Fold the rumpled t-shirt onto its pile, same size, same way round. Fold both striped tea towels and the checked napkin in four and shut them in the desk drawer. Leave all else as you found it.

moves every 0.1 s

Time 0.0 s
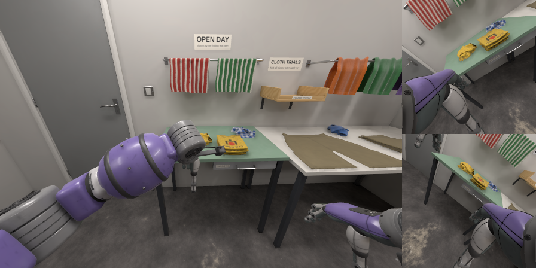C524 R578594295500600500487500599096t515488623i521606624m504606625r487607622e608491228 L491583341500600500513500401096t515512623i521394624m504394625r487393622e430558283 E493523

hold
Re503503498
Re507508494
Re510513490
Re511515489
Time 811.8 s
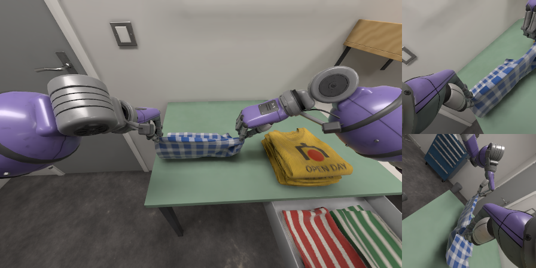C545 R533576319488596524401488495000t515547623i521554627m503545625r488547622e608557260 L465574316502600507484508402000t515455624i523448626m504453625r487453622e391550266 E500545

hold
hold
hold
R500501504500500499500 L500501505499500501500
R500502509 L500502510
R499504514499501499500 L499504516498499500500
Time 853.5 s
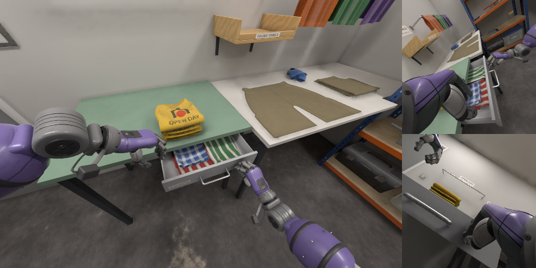C545 R540632326460545580480411540000t514539624i521547625m505548624r488550621e589596221 L463588306507600506425509434028t515475624i521432625m504432625r488432621e380550246 E500545

R492501523501501501500
R492501523501501500500
R492501523501501500500
R492501523501501501500t500504498i501504501
R492501523501501501500
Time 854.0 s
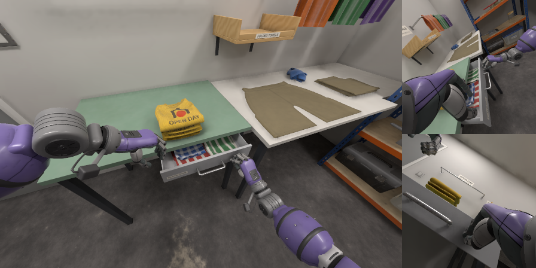C545 R536632337461542582482409538000t514539624i522547624m505548624r488550621e583599230 L463588306507600506426509434028t515475624i521432625m504432625r488432621e380550246 E500545

R492501523501501500500
R492501523501501500500
R492501523i501505501
R492501523501501500500t500504499i501505501
R491501523i501505501
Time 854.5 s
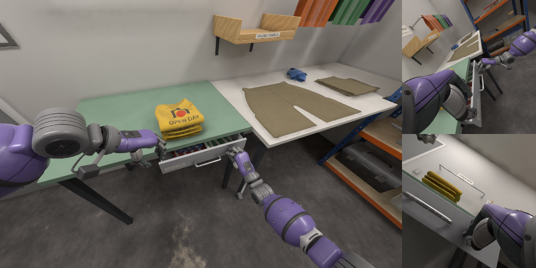C545 R533632346462541583483409537000t514539623i522547624m505548624r488550622e577600239 L463588306507600506426509434028t515475624i521432625m504432625r488432621e380550246 E500545

R491501523501501501500i501505501
R492501523501502501500i501505501
R492502523
R492501523501501500500
R492501523
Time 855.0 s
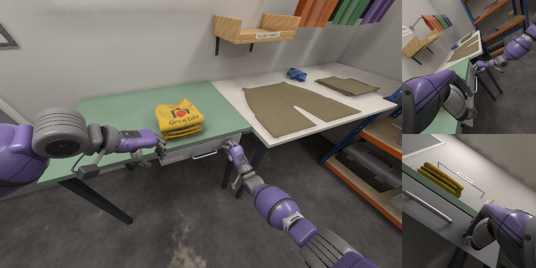C545 R529632357463538585485408535000t513539624i522547624m505548624r488551622e569599250 L463588306507600506426509434028t515475624i521432625m504432625r488432621e380550246 E500545

R493501519500501500500
R494501515500501500500i501506501
hold
Rt500503498
Ri501505501
Rt500503499i501505501
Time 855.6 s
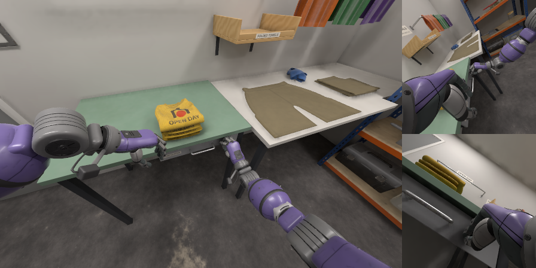C545 R527633363464538585485407534000t513539623i522547625m505549624r488551622e564597255 L463588306507600506425509434028t515475624i521432625m504432625r488432621e380550246 E500545

R499500503i501505501
R498500506i501505501
R497500509i501505501
Ri501505501
Ri501505501
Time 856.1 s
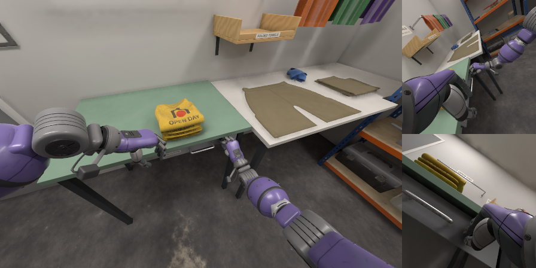C545 R526632364464538585485407535000t513539623i522547625m505549624r488551622e563596258 L463588306507600506425509434028t515475624i521432625m504432625r488432621e380550246 E500545

Ri501505501
Ri501505501
R499501503i501505501
R498501504i501505501
R498501506i501505501
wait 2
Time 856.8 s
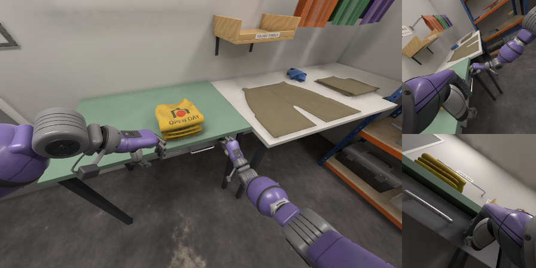C545 R526632365464537585485407534000t513538623i522546624m505548624r488551622e562596259 L463588306507600506426509434028t515475624i521432625m504432625r488432621e380550246 E500545

hold
R500501500 L499502500500499500500t500506500i500494500m500494500r500494500
R503501493 L499503499t500511500i500488500m500488500r500488500
R506500483499500500500i501505501 L499504496501500499500t500516500i500484500m500484500r500484500
R509499477 L500504494502500498500t500518500i500482500m500483500r500482500
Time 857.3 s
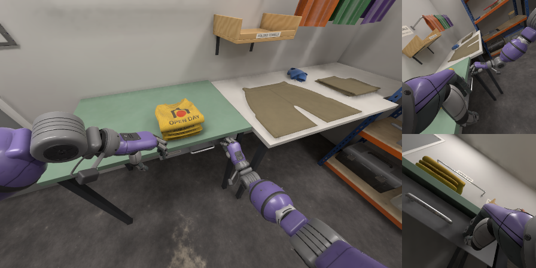C545 R528633360464539585485408536000t513539623i522548625m505550625r488551622e566598253 L462589305508599507426511434054t515487625i521419625m504418625r488418622e379549244 E500545

R506498483499499500500t500503499 L500503495t500518500i500483500m500483500r500483500
hold
hold
Ri500503500 L500500500
R501500498i501504501 L500500499
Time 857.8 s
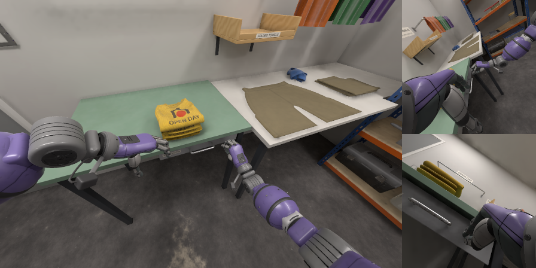C545 R529632357463539584485408536000t513540623i522548625m505550625r488551622e569599249 L462590304509599508426512433083t515502624i521405625m504404625r488404622e378549242 E500545

R504500488t500492502i502515504m499510502r499511502 L500503497501500499500
R508499478499500499500t500471503i503534504m499530503r499528503e519502477 L499506494502500498500
R510498472498499499500t501458501i501544501m500540501r500538501 L499507492502500498500
R511497471t501464499i499534499r501529499 L499508491502500498500
R511497472498498499500t501480498i498522496 L499509491503500497500
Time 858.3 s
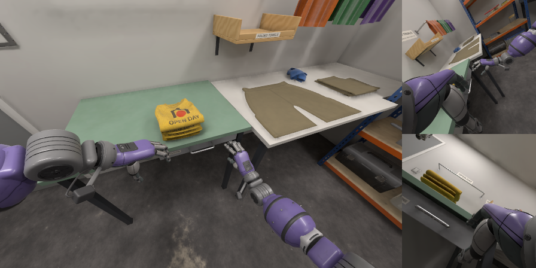C545 R533631345463541583483409538074t514500625i523589629m504589627r487589624e578600238 L462593301512599511427516434083t515502624i521404625m504404625r488404622e377547238 E500545

R510496473498497498500i498510497m500509498r500510497 L498509491503499497500
R510494473497497499500t501499500i499507498 L498510490503499496500
R510494473497498499500i500505498r500505499 L499510489503499496500
R510493474497498499500i500505498 L499511489503499497500
R510492473497497498500i500504498 L499512489503500497500
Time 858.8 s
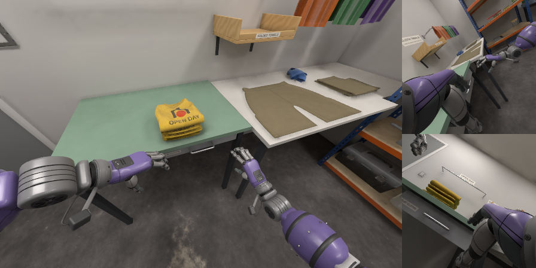C545 R538628330460547579479412542083t515497624i521593628m504596625r487597622e589596224 L462598295518597517429525434083t515502624i521404625m504404625r488404622e375544231 E500545

R510491474498497499500t500501500i500504498 L498513489503500497500
R509491474498497499500i500504498 L498513489503499497500
R509490475497498499500i500504498 L498514488503499497500
R509490476497498499500i500504498 L498514488503499497500
R508491480498498499500i500504498 L499511490502499497500
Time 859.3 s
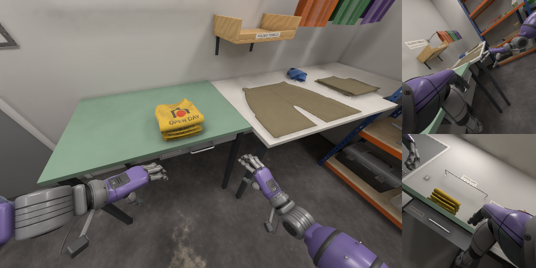C545 R543624318458552575475414545081t515498624i521592628m504596625r488597622e599588212 L461605290523595523432532435083t515502624i521404625m504404625r488404622e374541226 E500545

R506493485499498499500i500504498 L499508493
Ri500504498 L499504497501500499500
R501499498i500504498 L500502499
Ri500504498
Ri500504497
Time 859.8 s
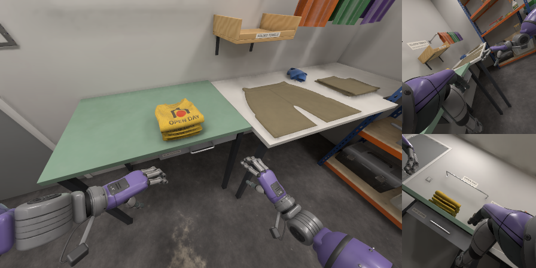C545 R544622314458553574474415546081t515498624i521592628m504596625r488597622e602585210 L461607288525594524433535435083t515502624i521404625m504404625r488404622e373541225 E500545

hold
Ri500503498
Ri500502499
hold
hold
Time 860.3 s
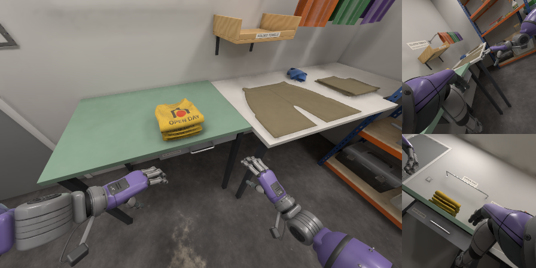C545 R544622314458553574474415546083t515498624i521596625m504596625r488597622e602585210 L461607288525594524432535435083t515502624i521404625m504404625r488404622e373541225 E500545

hold
hold
hold
hold
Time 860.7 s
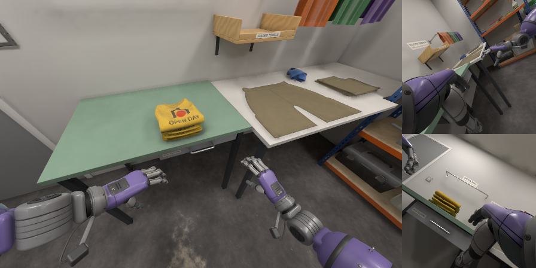C545 R544622314458553574474415546083t515498624i521596625m504596625r488597622e602585210 L461607288525594524432535435083t515502624i521404625m504404625r488404622e373541225 E500545

hold
hold
hold
hold
hold
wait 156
done
